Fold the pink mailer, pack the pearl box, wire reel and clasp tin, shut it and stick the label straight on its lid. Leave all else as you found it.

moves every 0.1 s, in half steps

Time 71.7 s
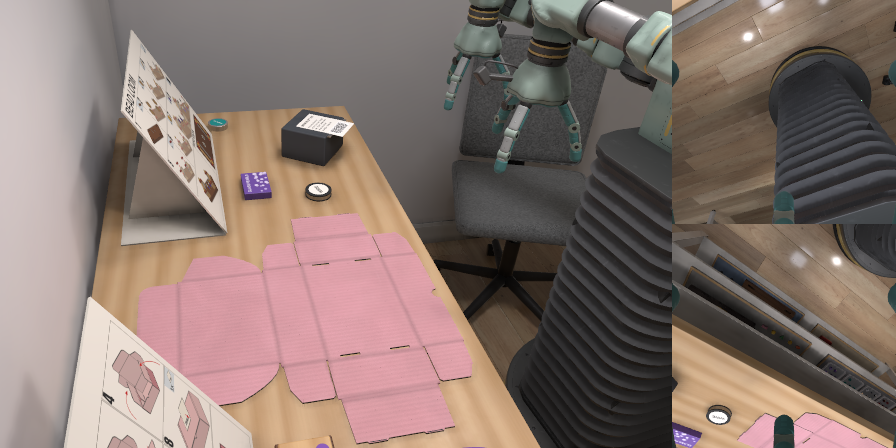C535 R576620555500600500533500406142t500418647i571541647m429541647e602584616 L583611475500600500467500594142t500582647i571459647m429459647e623559417

R501498499 L504498499
B504503499
B513509495
R503496497 B525519489
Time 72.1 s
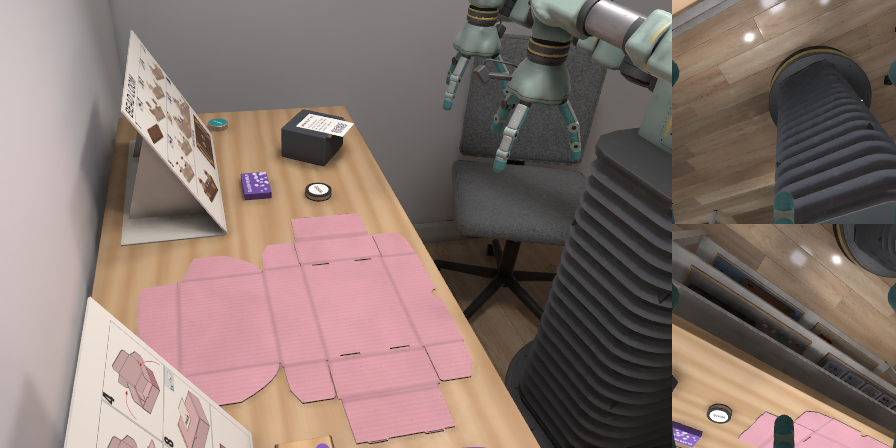C535 R575620555500600499532499405142t500418647i571541647m429541647e601584615 L582610474500600499467500595142t500582647i571459647m429459647e622559416

B537527484
L495502488 B546534481
B551536480
R501498499 B551536480
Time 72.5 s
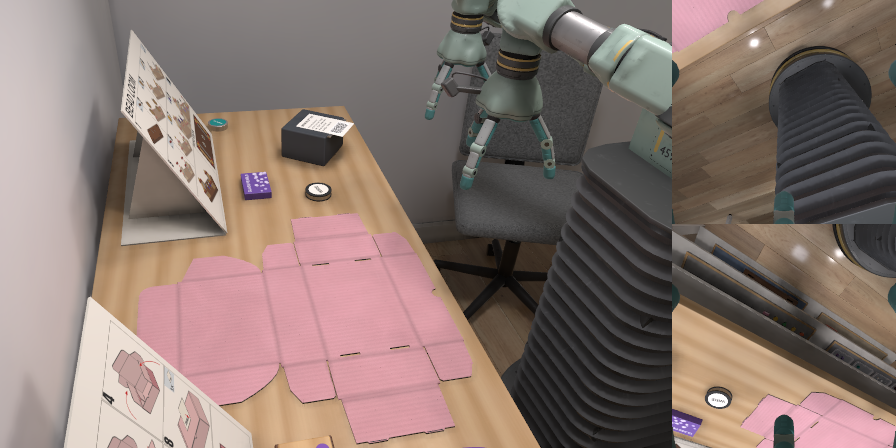C535 R564620540500600500528500404142t500418647i571541647m429541647e594584602 L566611459501600500472500596142t500582647i571459647m429459647e606559402

B546532482
B537527485
B525518489
B512509495
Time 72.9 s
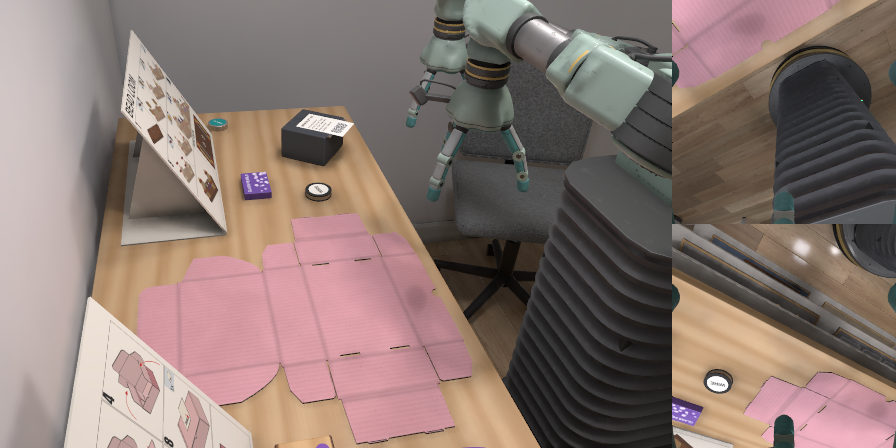C535 R556620532500600500524500403142t500418647i571541647m429541647e589584591 L555611451501600500476500597142t500582647i571459647m429459647e590558391

hold
hold
hold
hold
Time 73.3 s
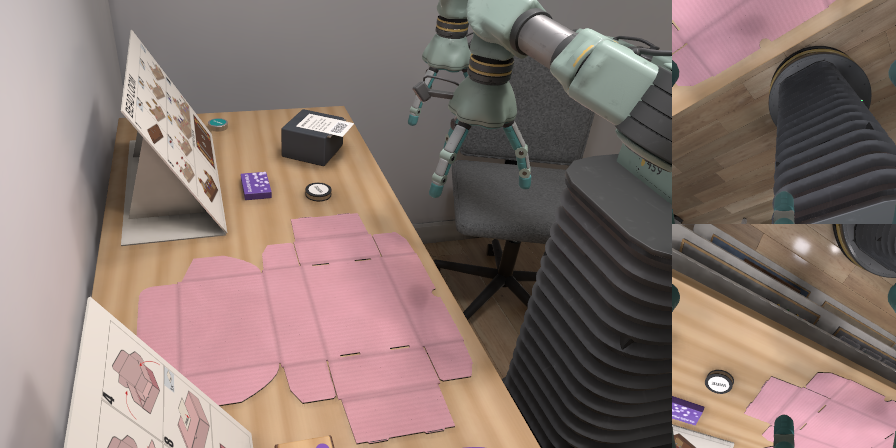C535 R557620533500600499524499403142t500418647i571541647m429541647e589584591 L556610453500600500476500597142t500582647i571459647m429459647e590558391

hold
hold
hold
hold
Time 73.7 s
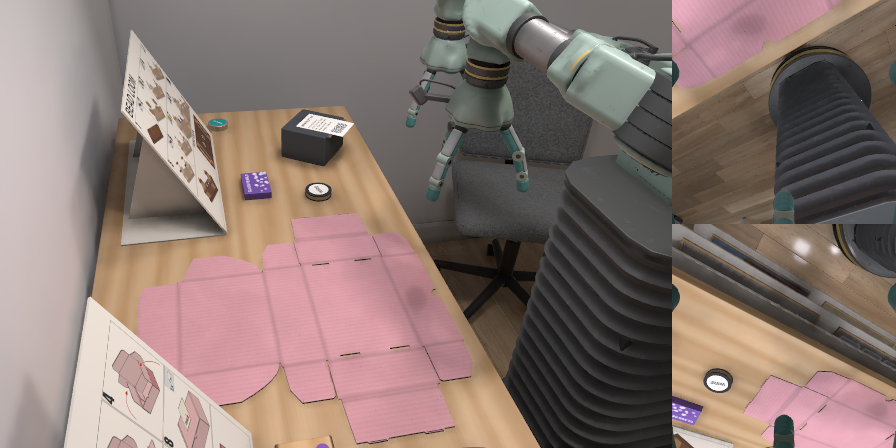C535 R556620532500600500524500403142t500418647i571541647m429541647e588584590 L555611451500600500476500597142t500582647i571459647m429459647e590559390

hold
hold
hold
R500512465485504487500t500503500i497499500m503498500 L483508496501460501500
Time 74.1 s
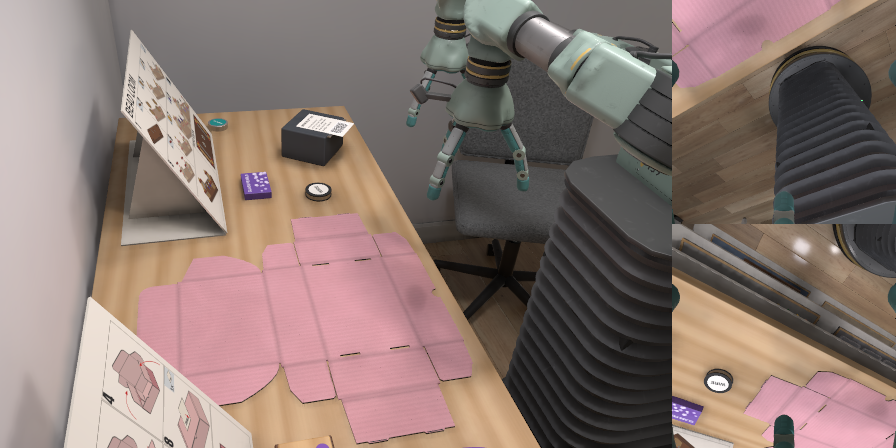C535 R556620532500600500524500403142t500418647i571541647m429541647e588584590 L555611452500600500476500597142t500582647i571459647m429459647e590559390

R497526432470506473500t500512500i490494500m510494500 L465518494506418503500
R494536402456514461500i490494500m510494500 L449526492507386502500
R491532395451518458500t500510499i491495499m509495499 L444530489507378502500
R489522391450528457500t500507499i491495499m509495499 L445532488506378500500
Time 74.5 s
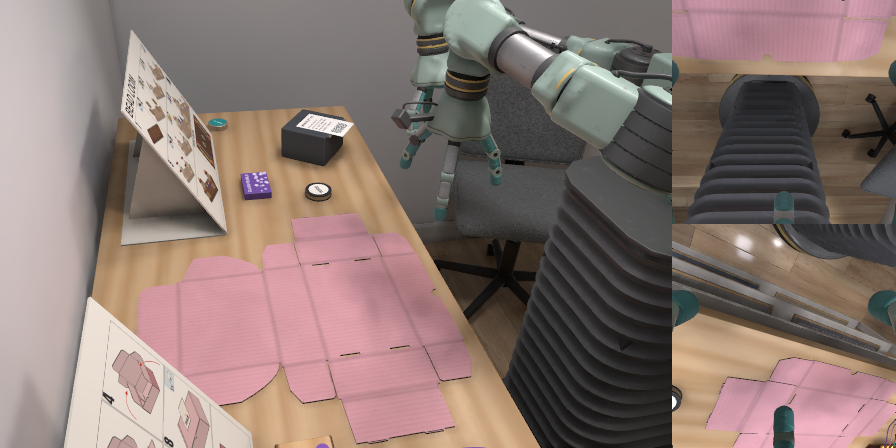C535 R556626516521595475513472405120t500432646i559534647m441534647e582592586 L547615450499600503423497564142t500582647i571459647m429459647e588564391

R486512393448532455500t500506500i490494500m510495500 L450534486506376500500
R479504394450540454500t500505500i490494500m511494500 L453534484507376499500e481554506
R469500398451544453500t500506500i489494500m511494500 L454538482507376499500
R456496402454550453500t500507500i490494500m510494500 L454542480506378497500
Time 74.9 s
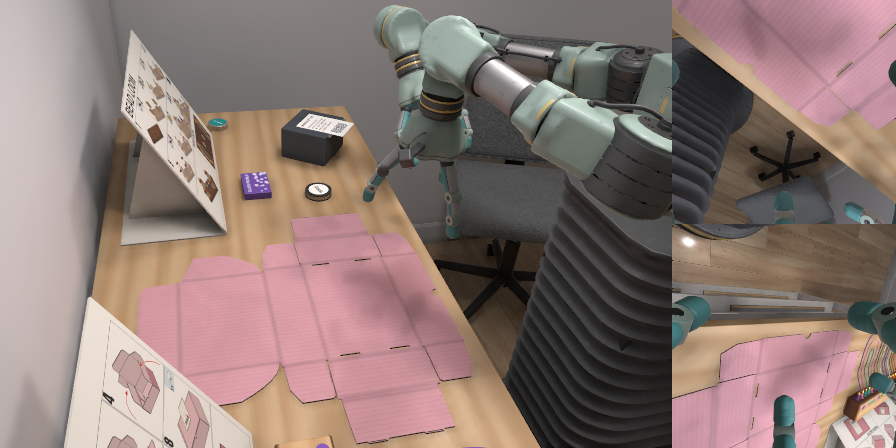C535 R552627497535574443480447418096t500439646i546527647m454527646e577604580 L538622448497600505400497495142t500582647i571459647m429459647e585572391

R445494407455554451500t500508500i496497500m504497500 L457544477504378496500
R433492418460558450500t500509500i496497500m504497500 L460544474504378496500
R425494427463560450500t500509500i497498500m503498500 L463546474504376496500
R416496438465560450500t500504500i499500500m501500500 L466550472503376494500
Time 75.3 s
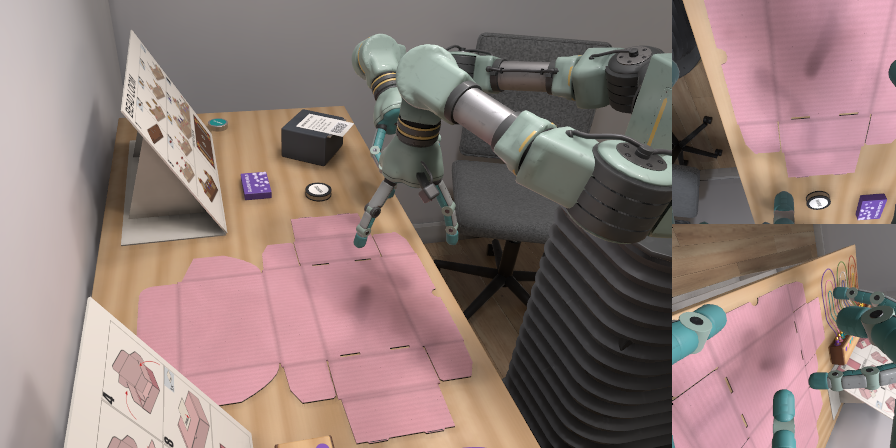C535 R540625482530548417439443445081t500450646i541524647m459524647e575616574 L530630444496600505428500430142t500582647i571459647m429459647e583580392

R409500448468562450500t500505500i489494499m511494499 L467552470503376494500
R403508462473562449500t500503500i498499500m501499500 L470554468502376493500
R399514473475560449500t500508500i491495499m509495499 L473556465500378494500
R403522486478556452500t500502500i504502500m496502500 L477556466500382494500e495556510
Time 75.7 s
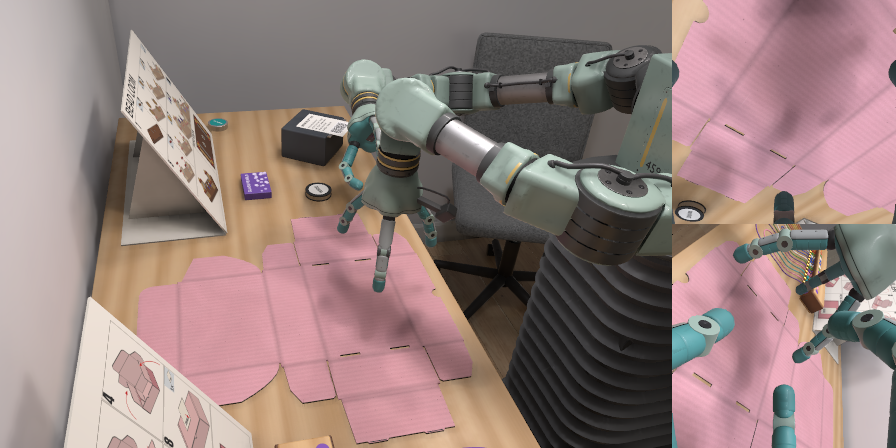C535 R522626475509527404411460480068t500455646i535520646m465520646e575626569 L525640438497600503494503400142t500582647i571459647m429459647e582588393

R410526493481552458500e502522487 L482554468499388496500e495556510
R419526498485548463500e497480508 L486550470499398496500
R428526504486542467500e491446519 L490546471499408496500
R432526508489540470500e486436518 L493542471497416497500
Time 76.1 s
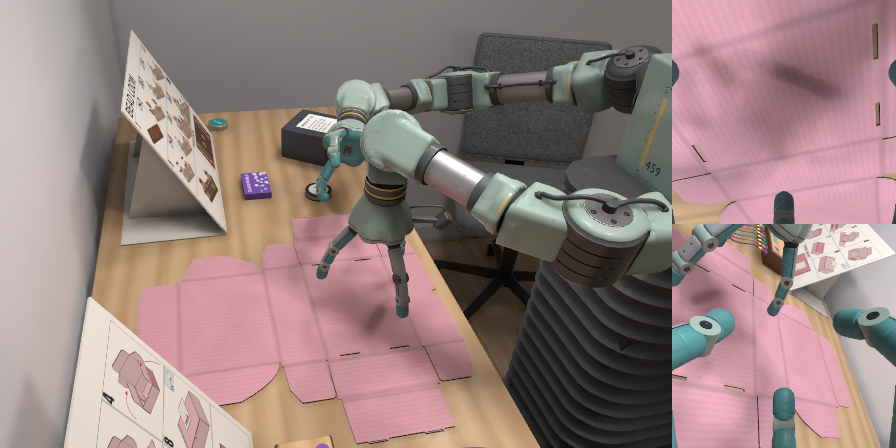C535 R507631475488518402402481509075t500455646i540523646m460523646e574625570 L522649433499600501551502414142t500582647i571459647m429459647e581597393

R449520509493530477500e488452508 L497532479497436497500
L499518487
R493500501
hold
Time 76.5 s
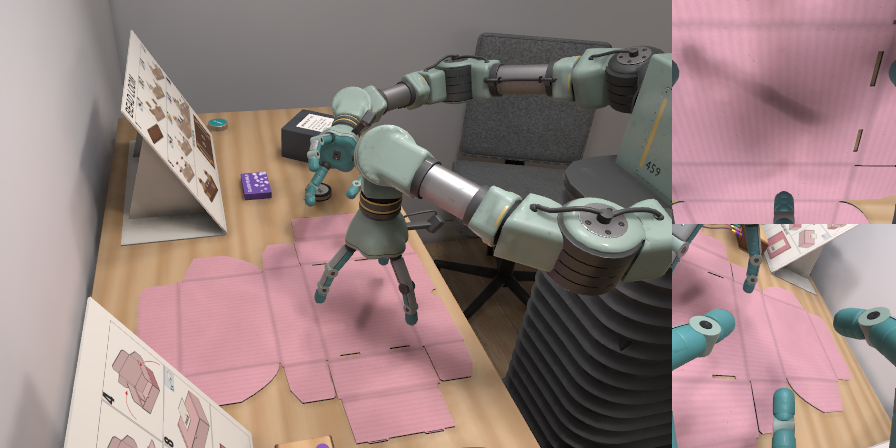C535 R501634476479518404402490519075t500455646i540523646m460523646e573619571 L521653431500600500569500427142t500582647i571459647m429459647e581600394

hold
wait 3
R506494497 L506494497
R507494496
L506494497
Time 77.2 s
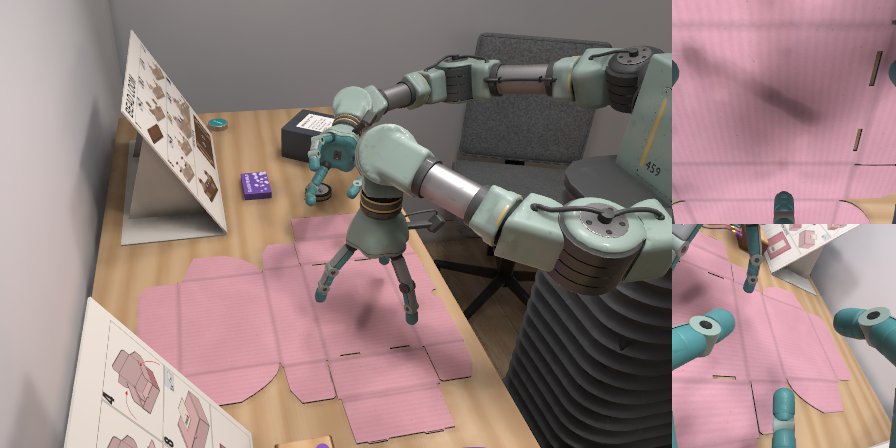C535 R502633476479518404402490519075t500455646i540523646m460523646e573619571 L521652431500600500568500427142t500582647i571459647m429459647e581600393

hold
hold
L503522497
L503546497
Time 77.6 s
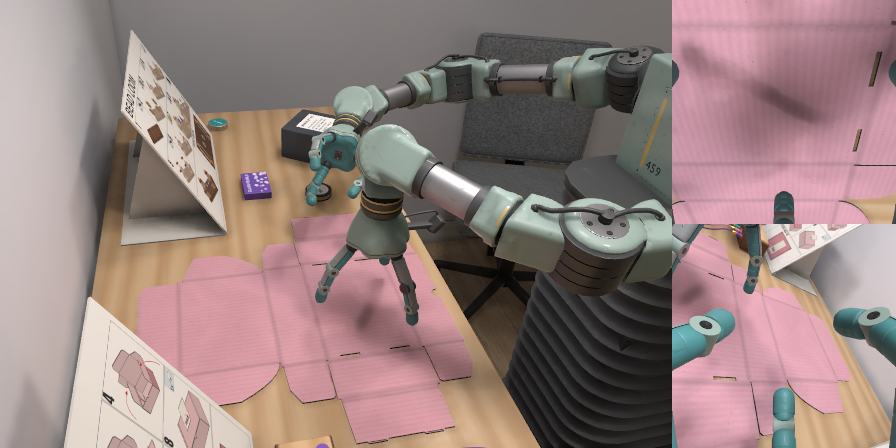C535 R502633476479518404402490519075t500455646i540523646m460523646e573619572 L521654431500600500568500427142t500582647i571459647m429459647e581600393

L503562497
L503554497
L501540499
L504530499
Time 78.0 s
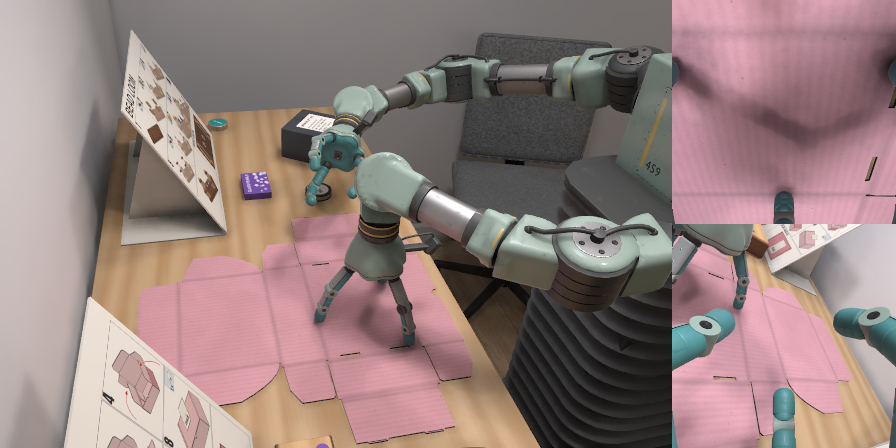C535 R502633476479518404402490519075t500455646i540523646m460523646e573619572 L521663431500600500569500427142t500582647i571459647m429459647e582607394

L516516499
L533510500
L558510501
L579510501
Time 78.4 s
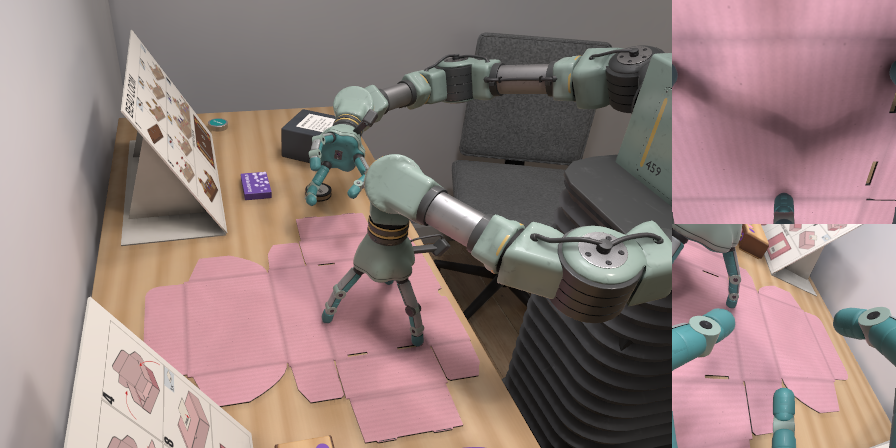C535 R502633476479517404402490519075t500455646i540523646m460523646e573619571 L526663431500600500568500427142t500583646i571457646m428458646e583608390

L593510501m502501501
L599510502500498500500i500503501
L599510502t500498501i500504501
R501496499 L600510500m503502501
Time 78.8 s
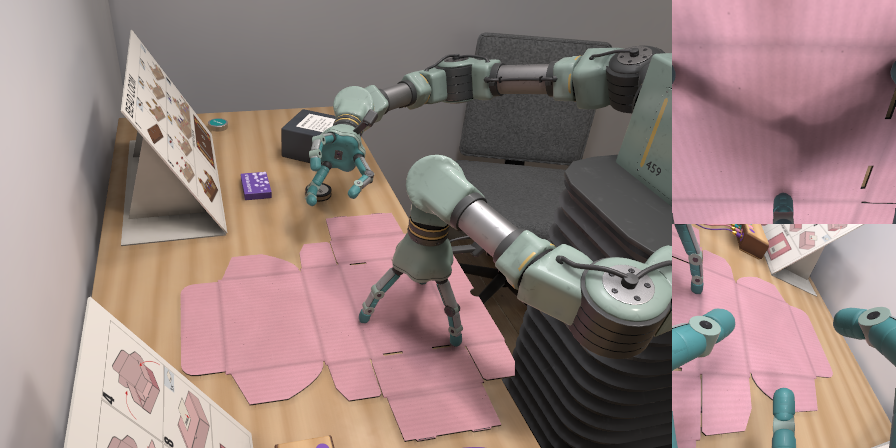C535 R502633476479517404402489519075t500455646i540523646m460523646e573619571 L541663432499600500569500428142t500583646i572457646m428458646e587611380

L600510500i500505501
L596510501m503503501
L571510500t500497501i499505501
hold
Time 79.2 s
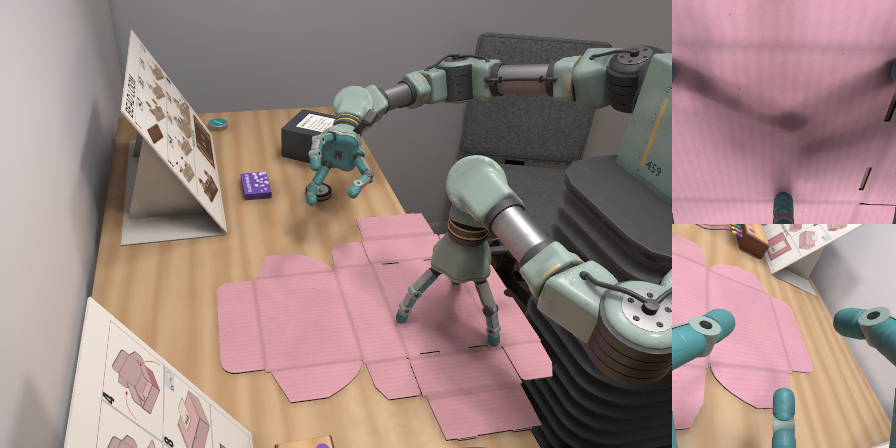C535 R502633476479518404402489519075t500455646i540523646m460523646e573619571 L555663432499600500569500428142t500583646i572458646m429458646e591614373

L517510498i498505502m502503502
Lt500496502
Li498506502
R504498499 L509510498500500500500i498506502
R503510500500502500500e497500497 L511508498498500510500t500496502
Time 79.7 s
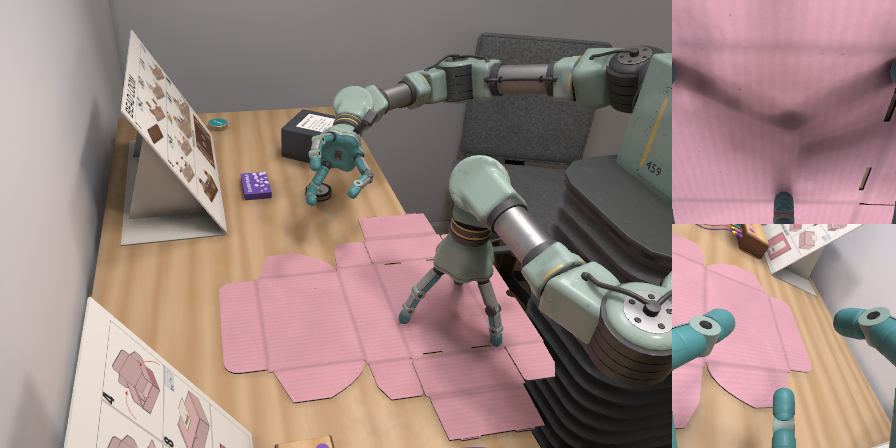C535 R502633476479517404402490519075t500455646i540523646m460523646e573619571 L555663432499600500569500428142t500583646i572458646m429459647e591614372

R503522503e499498499 L513504499496500520500t500495502i498506502
R503534503e499504496 L516502499495500527500
R501536504500502500500e497504494 L516502499494500529500t500495501i497506502
R501538504 L516502499493500531500
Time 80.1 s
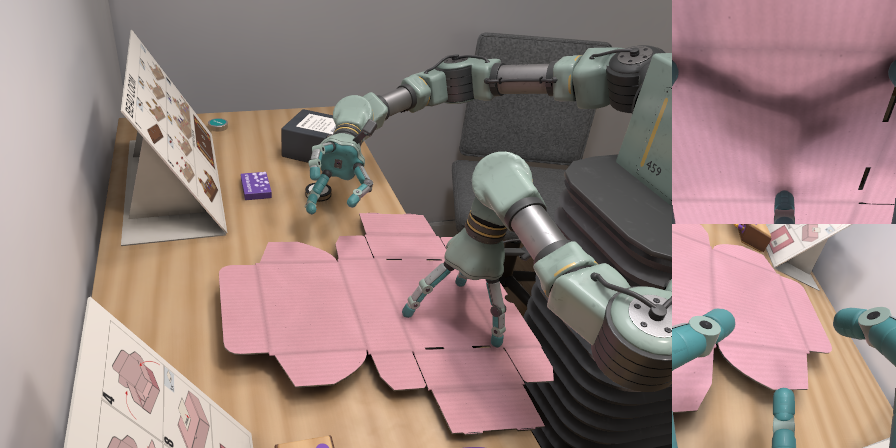C535 R502639477478517404403490520075t500455646i540523646m460523646e574619572 L556662433485599496568508427142t500582647i571459647m429460647e592614371

R501536504500504500500 L513500499493500531500i497506502
R501536504 L511500501493500531500
R503534500 L510498499494500529500
R505524479500494500500 L509500498495500521500
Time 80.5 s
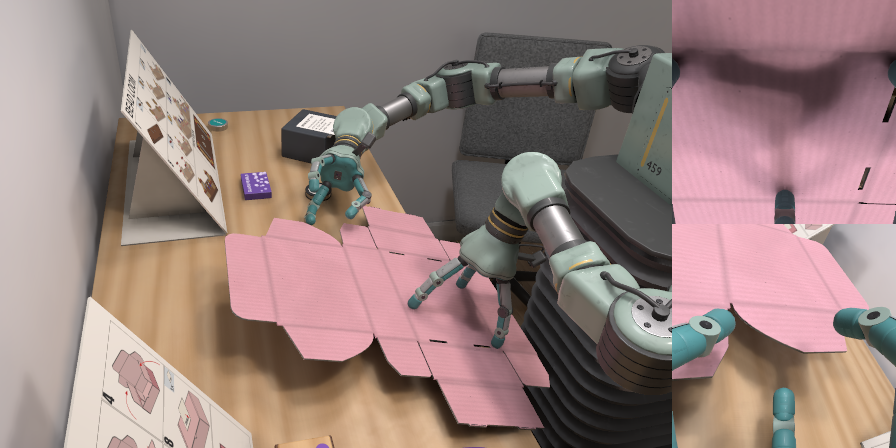C535 R502646477477517404403490522075t500455646i540523646m460523646e574622571 L557662433468594493566517427142t500581646i571460647m430460647e593614370

R512510454501486501500 Lm501500500
R514500436501480501500 L503502497
R516496429501480501500 Li497504501m499499499
R516498429500480500500 Lt500498501i497503501m499499499
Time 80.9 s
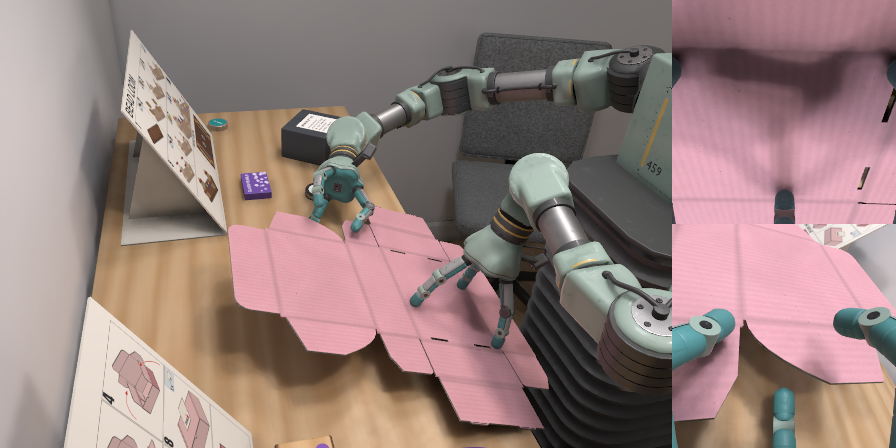C535 R504647467487518402401489511075t500455646i540523646m460523646e570623564 L557662433466594492566518427142t500581647i571461647m430460647e593614369

R516498434500480500500 L501502499500500500500m499498499
R512496454 L499500499502500490500
L496498496505500482500t500498501i497502501m499499500
R505498493 L496492490507500475500
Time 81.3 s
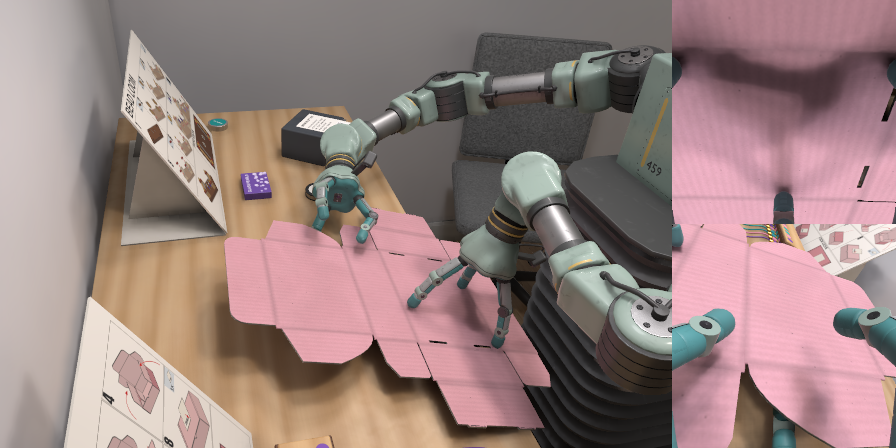C535 R506647460494517402401489504076t500455646i540523646m460523646e566623558 L557662433472596493567514427142t500581647i571461647m429458646e592614370

L498482483505500476500i497501501
L504462466504500483500t500499501i499499501
L509440451t500502499i502497499
L514428438
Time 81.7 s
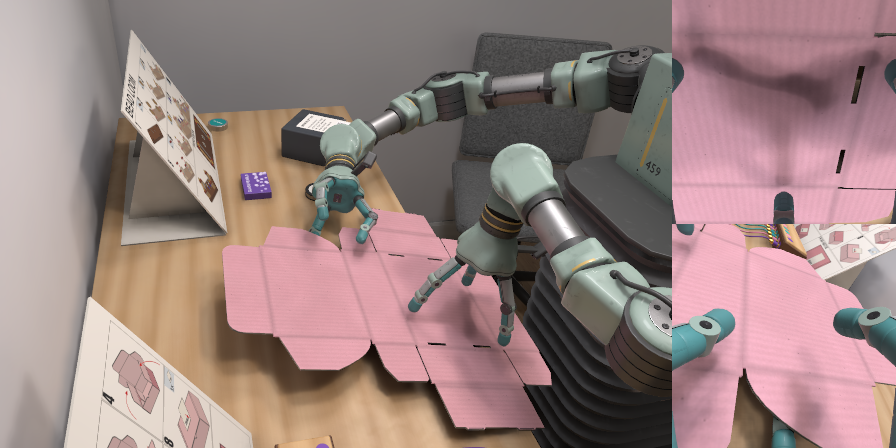C535 R506647460494517402401489504076t500455646i540523646m460523646e566623558 L558655427481598496568510427142t500581647i570460647m428459647e594610366

L515428440
L512448457
Rm501500500 L507472478
Rm501500501
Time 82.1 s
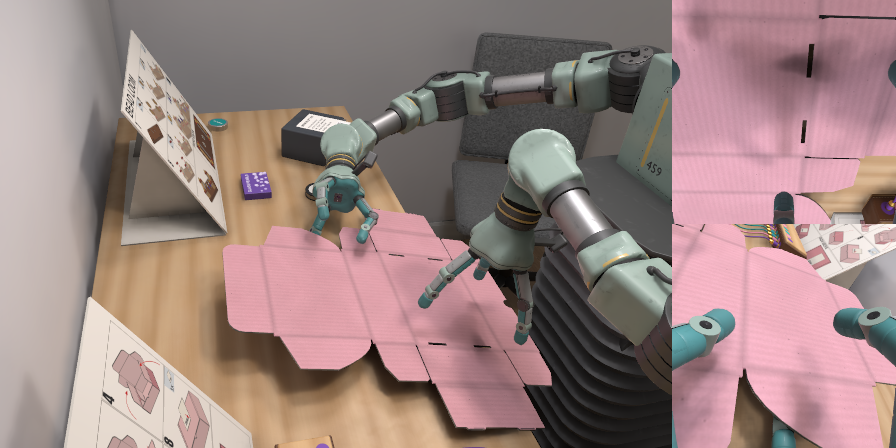C535 R506647460494517402401489504076t500455646i540523646m460523646e567623558 L559647420481598496568510427142t500582647i571459646m428459647e597604360

hold
L503498500
Rm502500500
hold
Lt500494503i497501502m503502502
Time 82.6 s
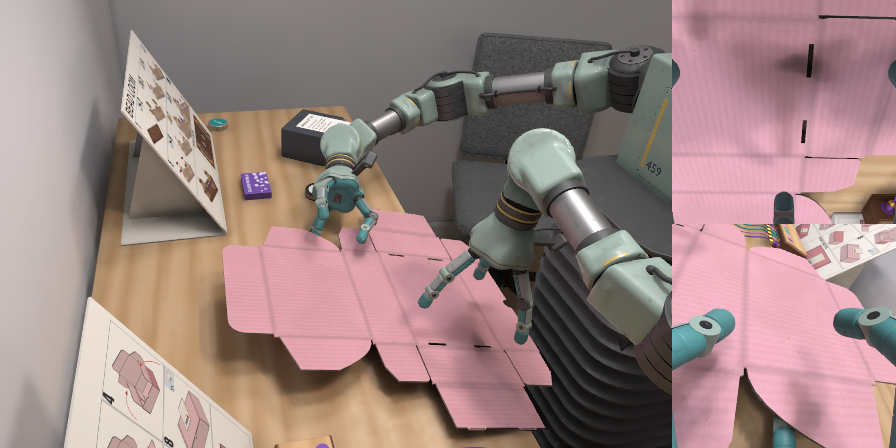C535 R506647460494517402401489504076t500455646i540523646m460523647e567623558 L559647420481598496568510427142t500582647i571459646m429459647e597604360

Lt500467510i483508507m514509506
Lt500434508i462519510m533520510
Lt500412492i453523508m543526508
Lt500417475i458521503m541524504
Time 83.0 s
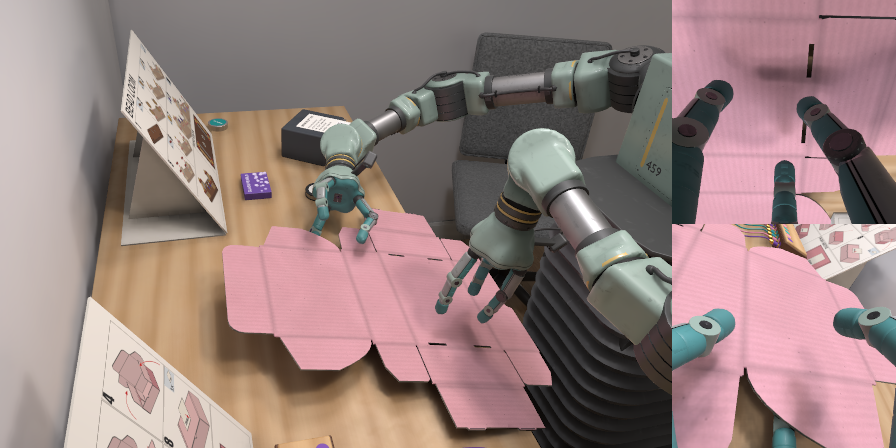C535 R506647460494517402401489504076t500455646i540523646m460523647e566623558 L559647420481598496568510427064t500520656i541474656m455475656e597604360

Lt500449476i473513499m526515500
Lt500477485
Rm501500499 Lt500492493i493503499m509505499
hold
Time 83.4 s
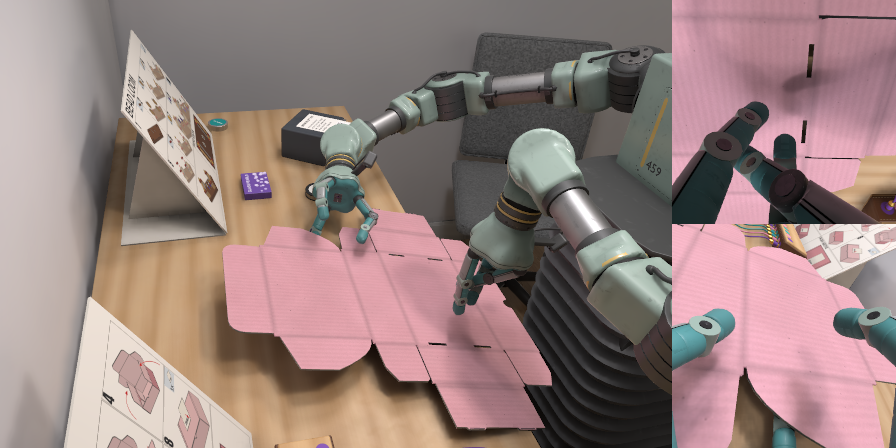C535 R506647460494517402401489504075t500455646i540523646m460523647e567623558 L559647420481598496568510427033t500468632i514487656m481490656e597604360

Rm501500499 L492502512504512499500t500498498
L473510536513532496500m501501499
L455518560520554492500m501501499
L446522571524564491500
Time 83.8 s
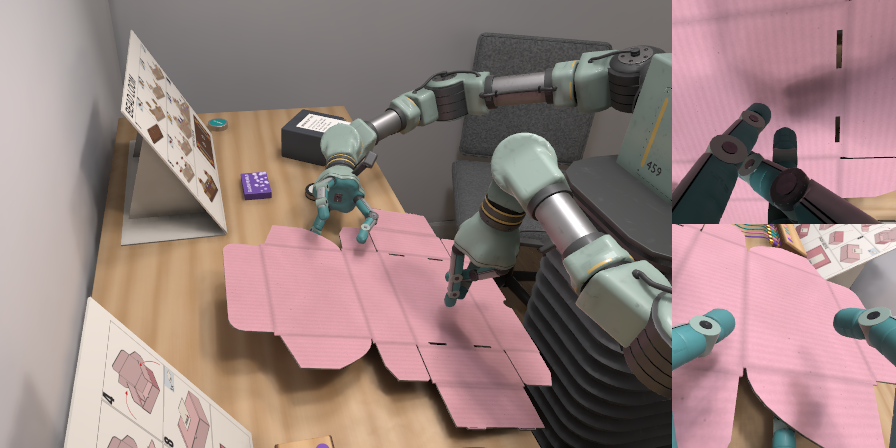C535 R506647460494517402401489504075t500455646i540523646m461523646e567623558 L554650427484599506553514416027t500466630i513487656m488494655e596606362

L446524574524566491500m498499500
L449526568523562493500
Rm500501500 L461530552519548494500
L479538530511528498500
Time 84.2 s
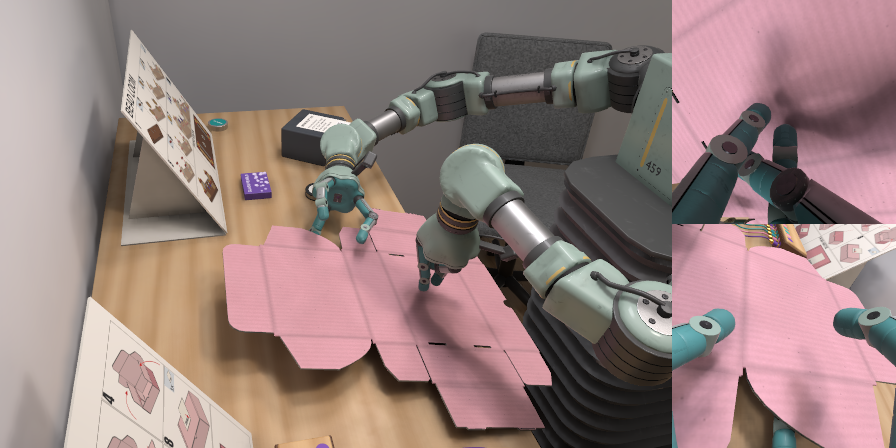C535 R506647460494517402401489504075t500455646i540523646m461523646e566623558 L546655438495597522523523405026t500466630i513487656m490495654e592611370

L494542511
Rm500500501 L501540501
L503536497
L504538499m494496501
